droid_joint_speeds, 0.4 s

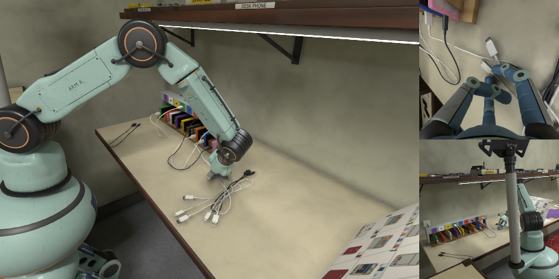R joints 35 47 93 50 59 37, 474 -169 19, 20 59 -78, -24 -74 -63, 24, tips 0 29 103, 14 8 147, -14 8 147. Torso joints 287. Base. Camera 1 -731 536, 55 69 -46, 79 -62 1

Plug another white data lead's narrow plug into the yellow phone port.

[0.00, -0.01, 0.02, 0.01, -0.01, -0.01, 0.93, 0.000, 0.000, 0.000, -0.051, -0.066, -0.034, 0.053, -0.068, -0.034, 0.000, 0.000, 0.000, 0.000]
